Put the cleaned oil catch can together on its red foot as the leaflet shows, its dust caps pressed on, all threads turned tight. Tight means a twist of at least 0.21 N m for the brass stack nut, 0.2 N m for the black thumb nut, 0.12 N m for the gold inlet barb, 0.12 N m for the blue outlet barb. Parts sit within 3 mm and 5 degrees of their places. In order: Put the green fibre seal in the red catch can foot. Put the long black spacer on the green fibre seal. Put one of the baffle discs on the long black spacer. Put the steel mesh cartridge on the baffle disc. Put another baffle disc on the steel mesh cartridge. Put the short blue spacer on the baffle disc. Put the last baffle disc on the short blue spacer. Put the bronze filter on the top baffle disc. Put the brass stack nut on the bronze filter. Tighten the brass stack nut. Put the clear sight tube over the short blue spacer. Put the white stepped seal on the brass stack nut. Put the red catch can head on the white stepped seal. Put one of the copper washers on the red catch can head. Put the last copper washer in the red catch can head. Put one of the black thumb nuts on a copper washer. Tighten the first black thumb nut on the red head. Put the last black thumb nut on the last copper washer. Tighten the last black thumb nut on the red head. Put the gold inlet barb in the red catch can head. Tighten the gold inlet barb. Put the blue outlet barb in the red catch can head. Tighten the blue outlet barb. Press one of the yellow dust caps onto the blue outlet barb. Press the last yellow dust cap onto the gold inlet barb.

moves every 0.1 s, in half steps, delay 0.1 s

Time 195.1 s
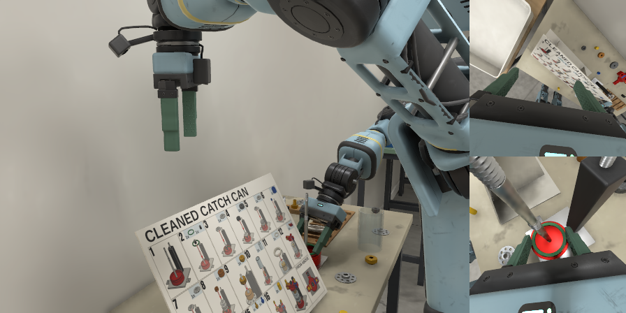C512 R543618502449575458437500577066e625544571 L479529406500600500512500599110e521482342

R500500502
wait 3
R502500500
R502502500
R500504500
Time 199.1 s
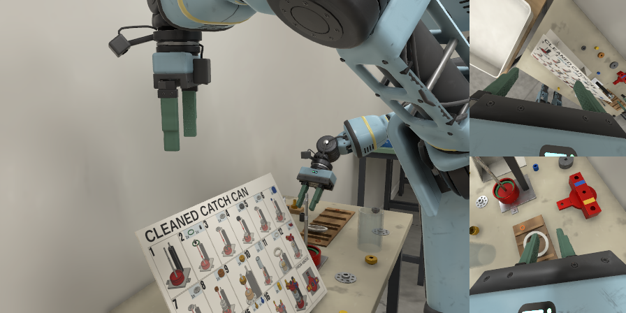C512 R552611561458574447422501563034e644539573 L479529406500600500512500599110e521482342

R506512578500492500500
R505522544
R501518518502498500500
R500508506
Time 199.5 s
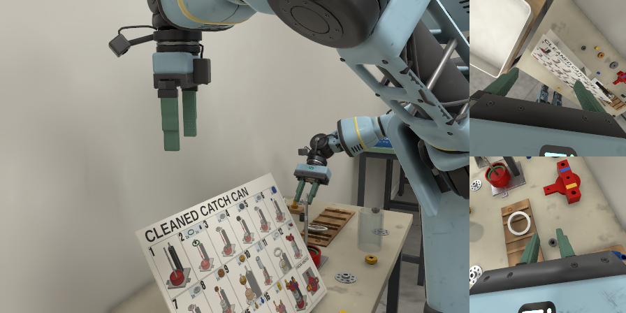C512 R553613577461574445419501558034e637543572 L479529406500600500512500599110e521482342

hold
hold
R500516500
R500532498e488508498
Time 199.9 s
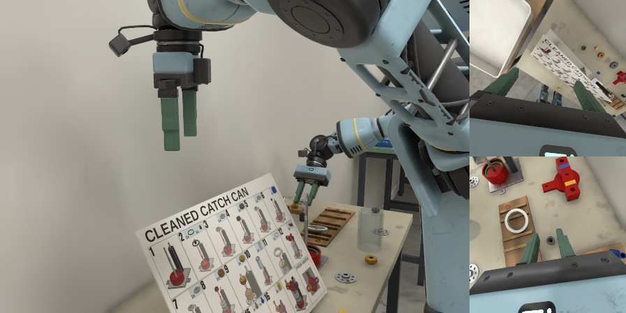C512 R553614578462574445418500558034e636543572 L479529406500600500512500599110e521482342

R498538498
R498534500
R500532500
R500526498
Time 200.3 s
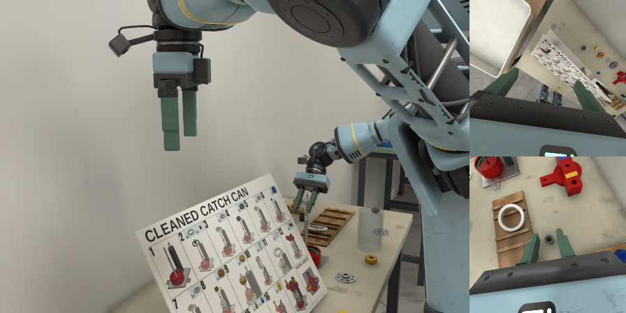C512 R553621578462574445419501558034e634546572 L479529406500600500512500599110e521482342

R500514500
hold
R500500500
R500500500500500500480
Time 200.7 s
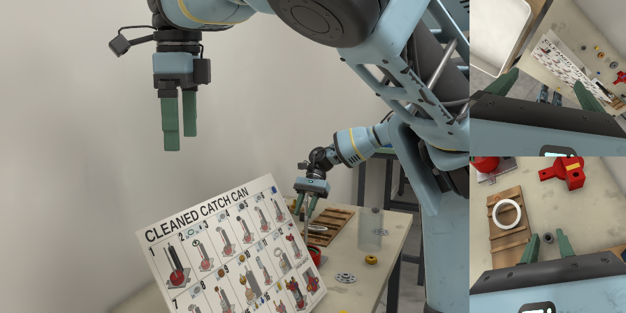C512 R553624578461574445419500558034e633548571 L479529406500600500512500599110e521482342

hold
hold
R500500500
hold
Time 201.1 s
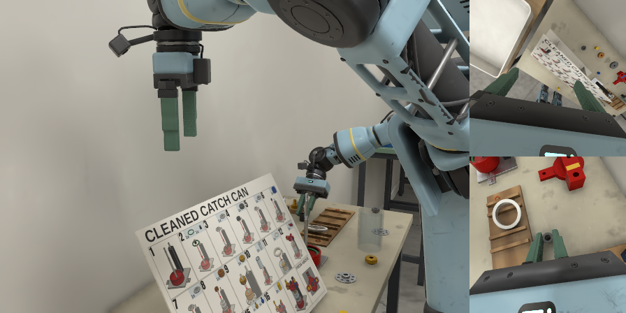C512 R553624578461574445419500558019e633548571 L479529406500600500512500599110e521482342

hold
R500474494
R498446484
R493432452
R489432416
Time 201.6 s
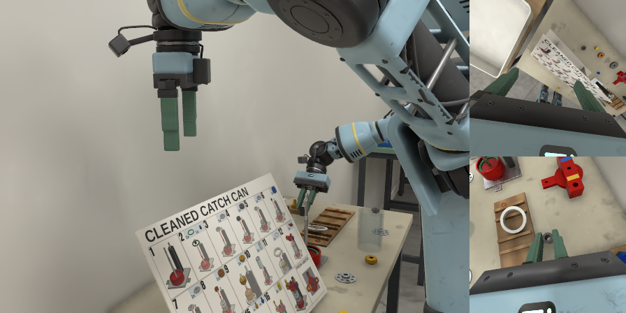C512 R553617575461574446419500558019e635545572 L479529406500600500512500599110e521482342

R485430396
R485430392e528464505
R485432392e516466502
R485432394
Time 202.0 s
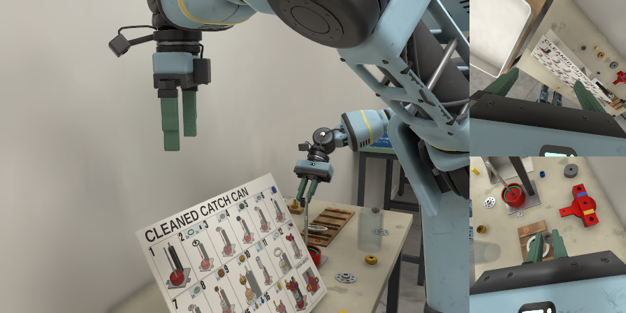C512 R550604556461575446419500558019e643537573 L479529406500600500512500599110e521482342

R485430396
R487434392
R485432392
R485432394e470470501
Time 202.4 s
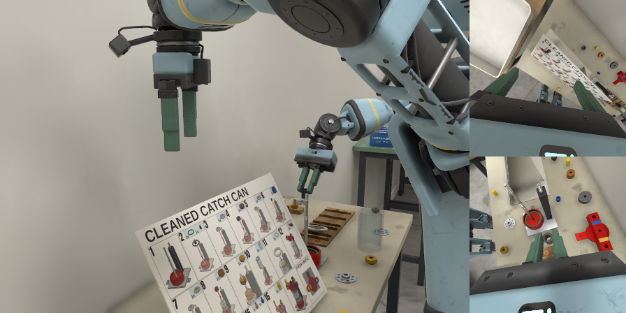C512 R547588531462575446419500558019e644532573 L479529406500600500512500599110e521482342

R485432394e460464501
R485436400
R489450414
R490466434
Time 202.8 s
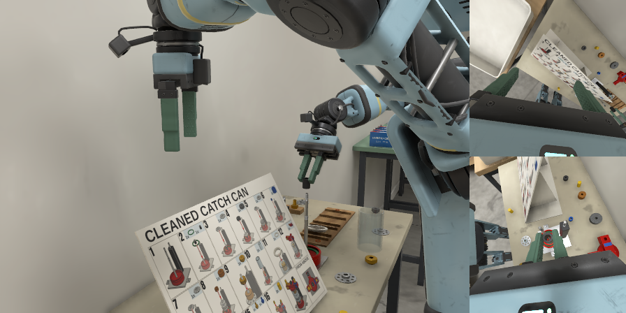C512 R544574509462575446418500558019e635525573 L479529406500600500512500599110e521482342

R495498462
R498524486
R500532500
R500526502
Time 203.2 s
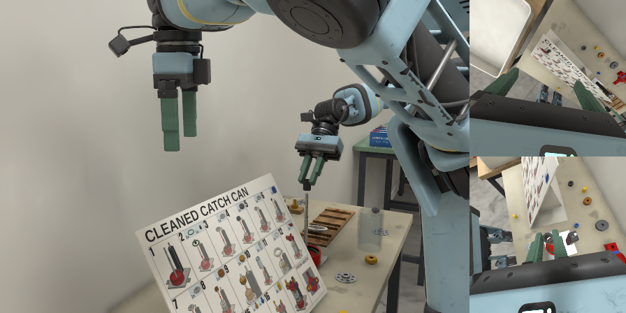C512 R543575502462575445419501558019e629523573 L479529406500600500512500599110e521482342

R500516500
R500506500 L500500500
hold
hold
hold
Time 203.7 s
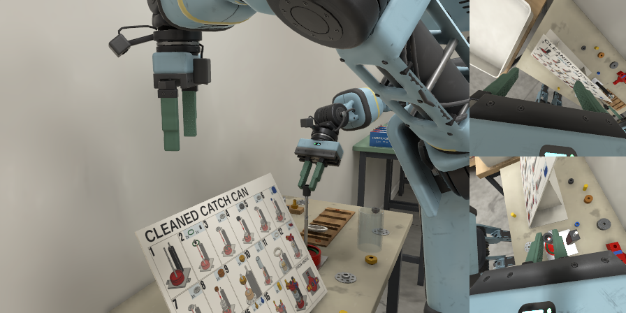C512 R543578502462575446419501558019e629525573 L479529406500600500512500599110e521482342

R500520500
R500544500e494512500
R500560500e492518500
R500566500e490524500
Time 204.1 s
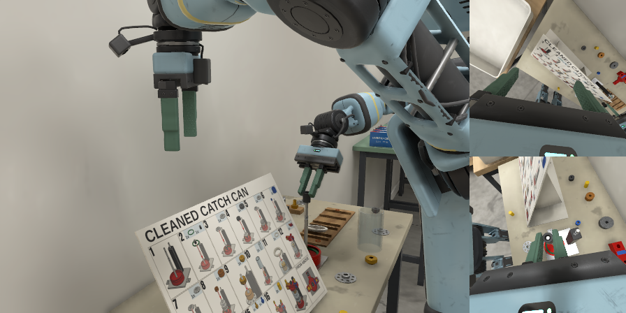C512 R543584502462575445419500558019e629526573 L479529406500600500512500599110e521482342

R500570500e490528498
R500570500e488530498
R500568500e488528498
R502572500e486532498
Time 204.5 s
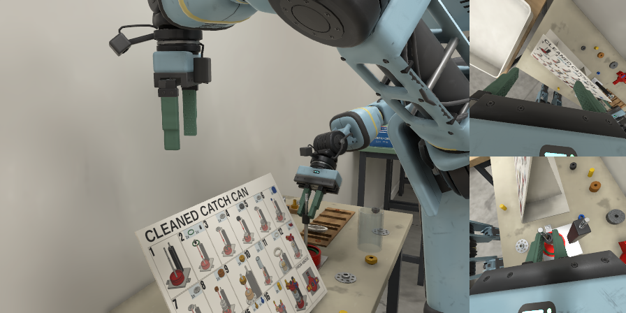C512 R543598502461574446419500558019e626532572 L479529406500600500512500599110e521482342

R500568502e488530496
R500568502e488530494
R500560500
R500548500
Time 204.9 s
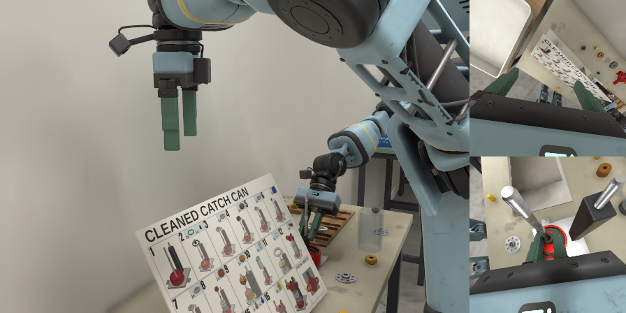C512 R543613502462575445418500558019e623538571 L479529406500600500512500599110e521482342

R500526500
hold
hold
hold
R500500500500500500513
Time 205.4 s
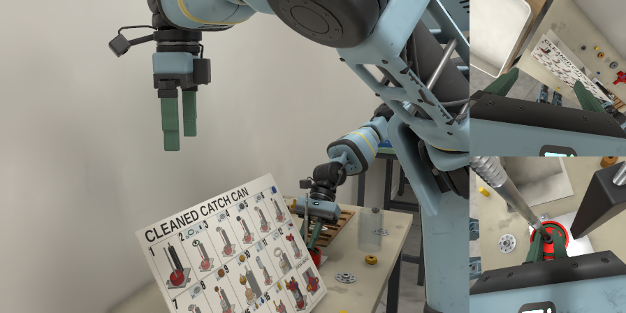C512 R543618502462574445419500558019e622542571 L479529406500600500512500599110e521482342

hold
hold
hold
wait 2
R511488518
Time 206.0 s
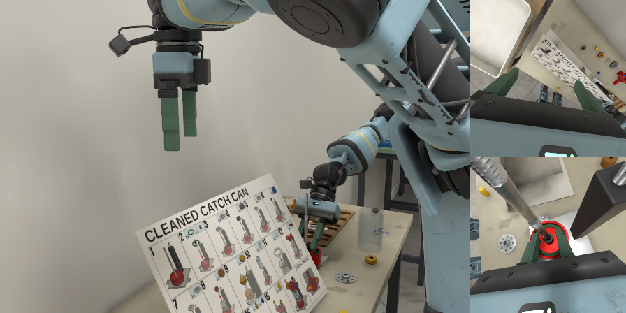C512 R543618502462575445419500558032e622542571 L479529406500600500512500599110e521482342

R529478533500498500500
R551468528502488498500
R566468504506476496500
R561482456510462494500
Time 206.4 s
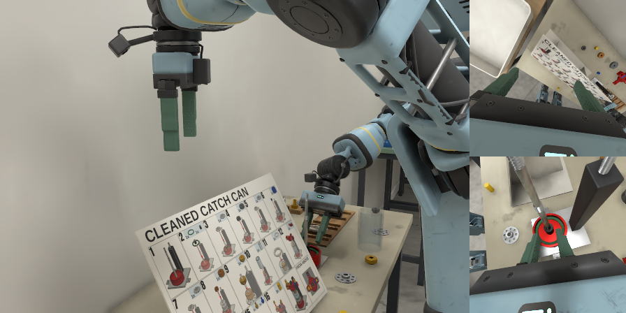C512 R549614507464575445417500555032e630540572 L479529406500600500512500599110e521482342

R551500411514452492500e440490492
R543510391516450492500e404492485
R539512397516454494500e401498477
R528520429510468496500e425508478
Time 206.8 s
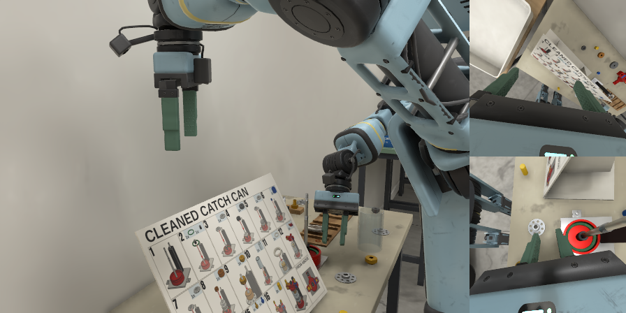C512 R561612491485582444403500526032e621537571 L479529406500600500512500599110e521482342

R517522459506480500500
R508518484
R502506496500498500500
hold
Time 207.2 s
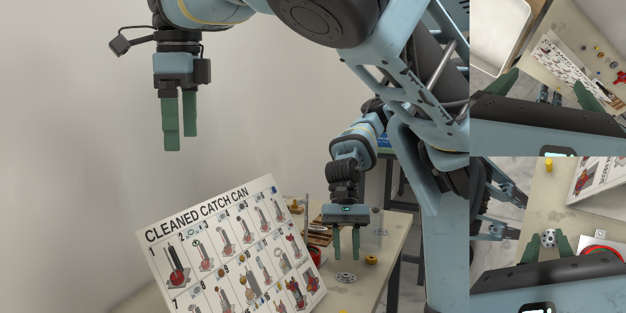C512 R565616481495585447400500510032e610539567 L479529406500600500512500599110e521482342

hold
R498516500
R500532502
R500538500
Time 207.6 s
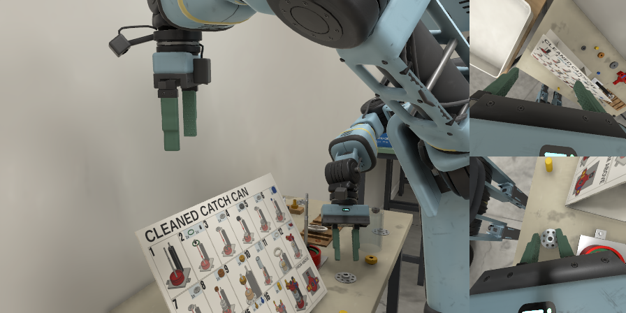C512 R565617481495585447400500510032e610540567 L479529406500600500512500599110e521482342

R500536500
R500532500
R500526500
R500514500
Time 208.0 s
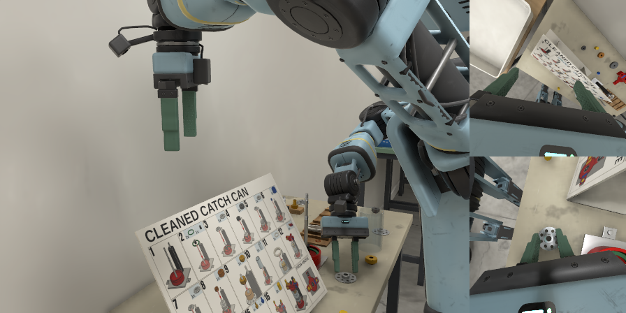C512 R565624481495585447400500509032e609544566 L479529406500600500512500599110e521482342

hold
hold
R500500500500500500482
hold
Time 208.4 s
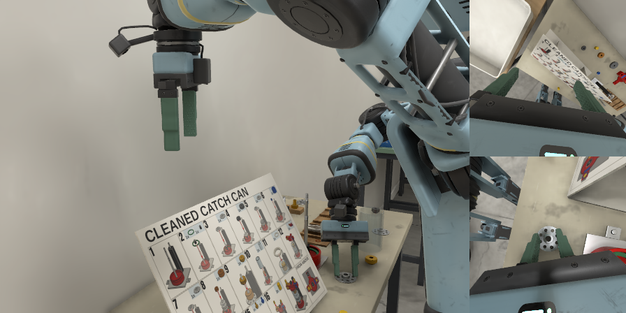C512 R565627481495585447400500510032e609545566 L479529406500600500512500599110e521482342

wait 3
R500500500500500500494
hold
hold
R500476500
R500450500
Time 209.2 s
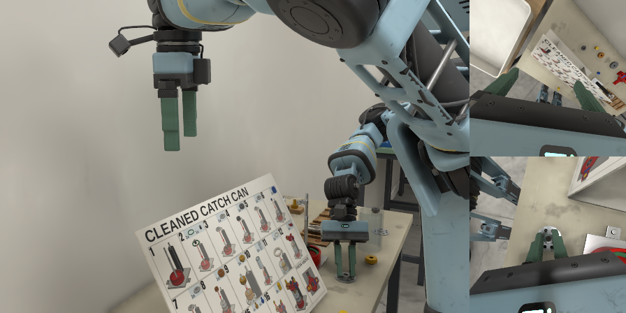C512 R565627481495585447400501510019e609545566 L479529406500600500512500599110e521482342

R500420500e508450510
R500402500e510440510
R498390500e514436510
R500388500
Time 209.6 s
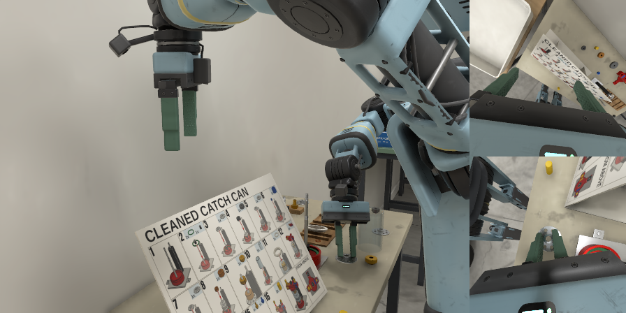C512 R565611481495585447400500510019e611536568 L479529406500600500512500599110e521482342

R498386502500502498500
R490390508500510500500
R469402525500530500500
R447418546500552500500e540452505
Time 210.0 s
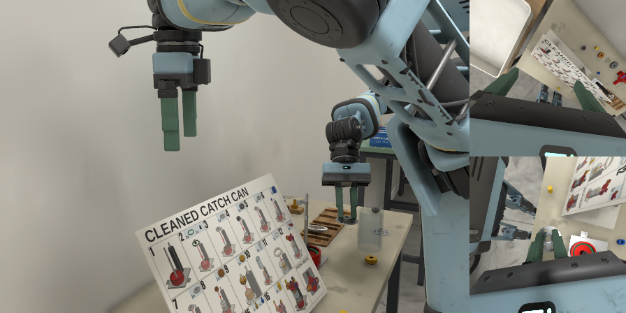C512 R565590482495585448401501511019e615524570 L479529406500600500512500599110e521482342

R428444566498572500500e540460505
R418470576498580500500e528472503
R428492570500572500500
R444498554502556502500
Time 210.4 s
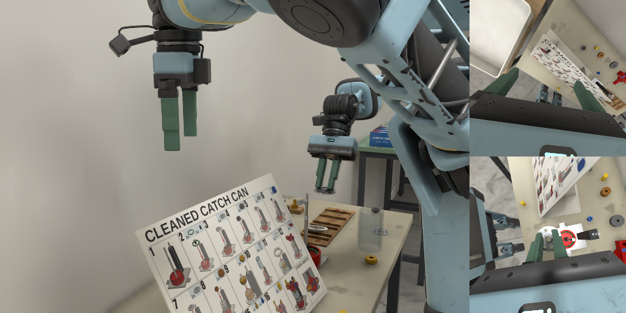C512 R550575495471585456418501557019e623516571 L479529406500600500512500599110e521482342

R469514529502534500500
R490524510
R498528502500502500500
R500522500
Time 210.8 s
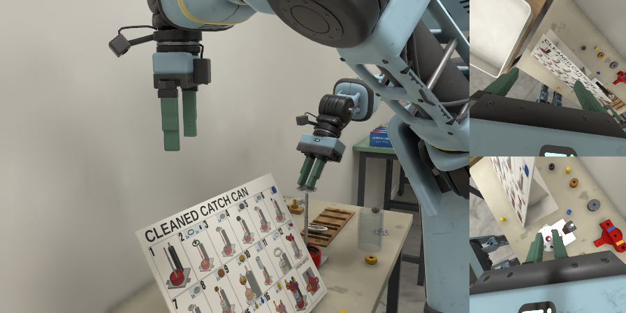C512 R543577502460585466437500577019e622516571 L479529406500600500512500599110e521482342

R500512500
hold
hold
hold
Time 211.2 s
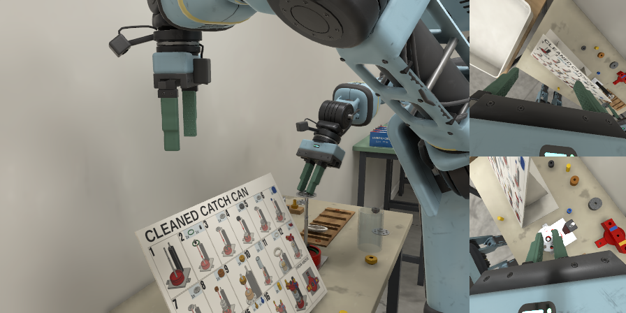C512 R542580502460585466436500577019e622517571 L479529406500600500512500599110e521482342

R502522500
R502546500
R500562500e488526500
R500568500e486528500
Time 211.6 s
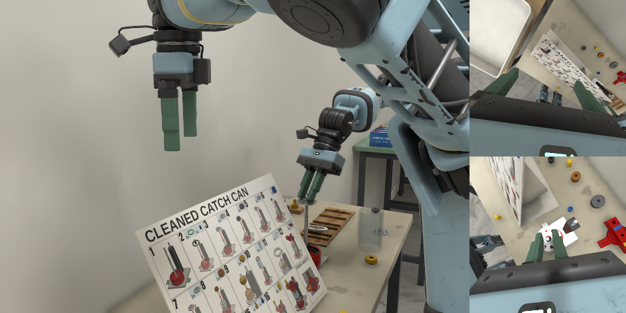C512 R543587502460585466436501577019e621520571 L479529406500600500512500599110e521482342

R500570500e486532500
R500572500e486538500
R500570500e488538498
R500570500e490540496
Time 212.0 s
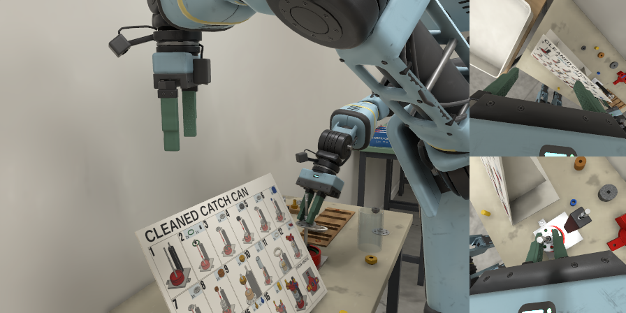C512 R543602502460585466436501577019e618527571 L479529406500600500512500599110e521482342

R500562500e492534498
R502550500e492528498
R502528500
hold
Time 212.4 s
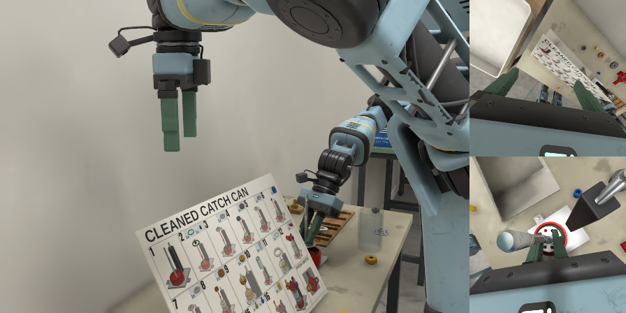C512 R543614502460585466436500577019e616534570 L479529406500600500512500599110e521482342

hold
R500500500
R500502500500500500513
hold
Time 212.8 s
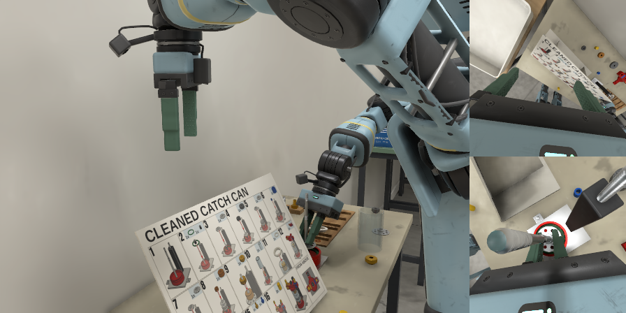C512 R543614502460585466436500577020e616535570 L479529406500600500512500599110e521482342

hold
hold
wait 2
E492502
E469508
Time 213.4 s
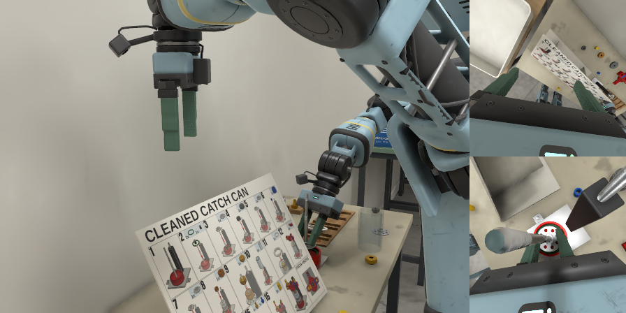C512 R543614502459585466436500577032e616535570 L479529406500600500512500599110e521482342

E436516
E403524
E381530
E375532
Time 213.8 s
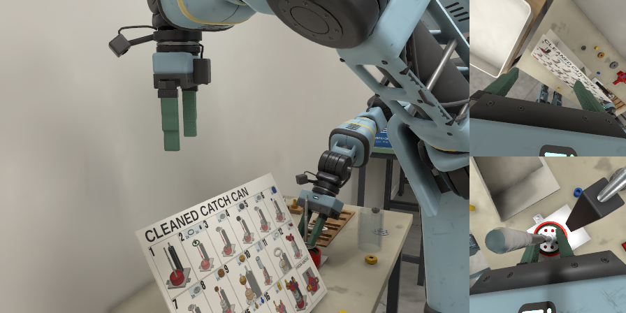C512 R543614502459585466436500577032e616535570 L479529406500600500512500599110e521482342

E386529
E412522
hold
hold
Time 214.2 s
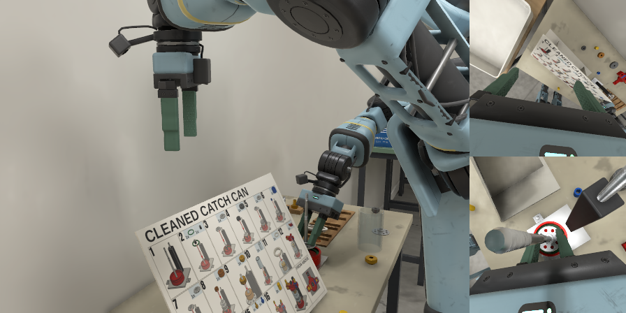C512 R543614502459585466436500577032e616535570 L479529406500600500512500599110e521482342

hold
hold
hold
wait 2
R500472500
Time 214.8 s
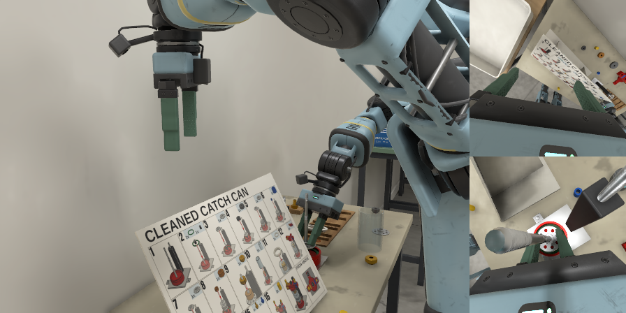C512 R543614502459585466436500577032e616535570 L479529406500600500512500599110e521482342

R500442500
R499408499e515446505
R499390499e517436503
R493378501e517432500
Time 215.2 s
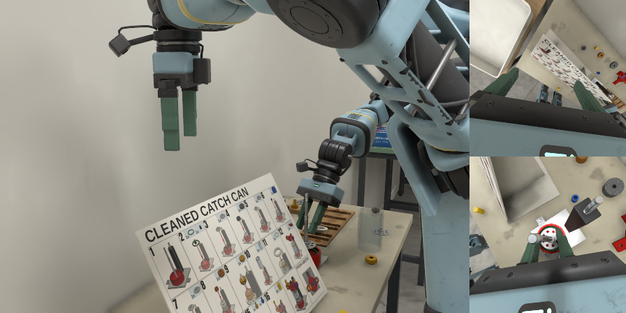C512 R543603502459585466436500577032e618529571 L479529406500600500512500599110e521482342

R480388505500502500505e509442497
R444426517500510500500e480462491
R407472530500516500507e450484482
R389514537499518499500e430506478
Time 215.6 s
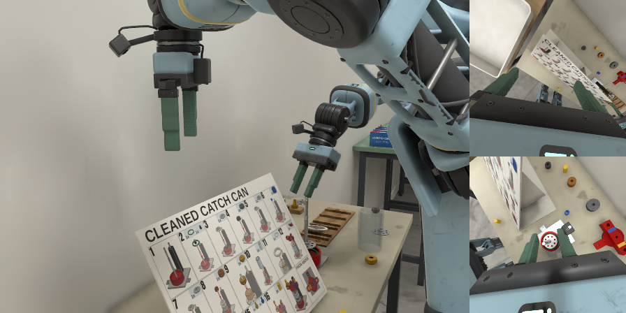C512 R537581504458585468439500579037e619517570 L479529406500600500512500599110e521482342

R386538539500520500505e427518475
R389556540500522500500e424530473
R393556541501524501507e429534468
R401570541501528501500e433540464
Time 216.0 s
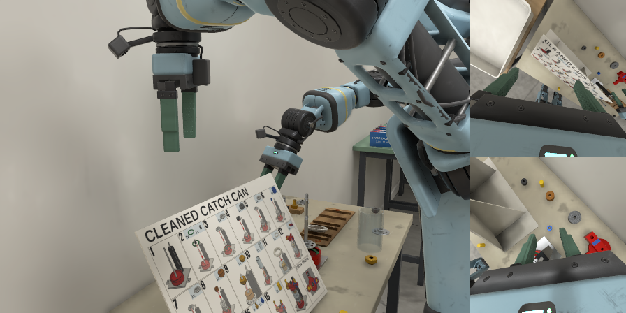C512 R514587511455585474451501587046e603520564 L479529406500600500512500599110e521482342

R411580543501532501508e436546462
R425594543501536501500e443550460
R445600541500536500500
R467586529501526501500
